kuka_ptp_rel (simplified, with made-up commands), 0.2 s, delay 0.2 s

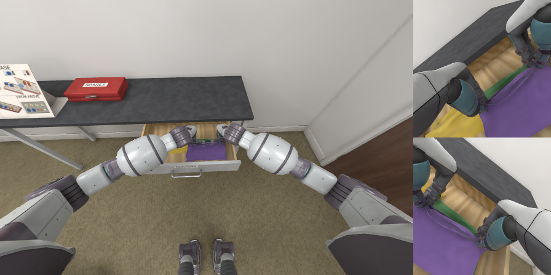R joints 44 38 -56 107 14 -67 53, 632 -107 740, 0 0 -100, 99 11 0, 0, tips 20 46 155, 33 61 155, 5 60 154. L joints 49 36 -64 106 12 -68 60, 630 65 738, 0 0 -100, -99 10 0, 0, tips 19 -41 155, 27 -60 154, 6 -60 153. Torso joints 517. Base. Head -2 56. Camera 159 -2 1478, 56 -2 -83, -4 -100 0

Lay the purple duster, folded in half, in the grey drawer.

R: PTP_REL {A1 0.10, A2 -0.55, A3 -0.03, A4 -1.64, A5 -0.07, A6 1.11, A7 -0.37}
L: PTP_REL {A1 0.03, A2 -0.69, A3 -0.03, A4 -1.71, A5 -0.18, A6 1.05, A7 -0.30}
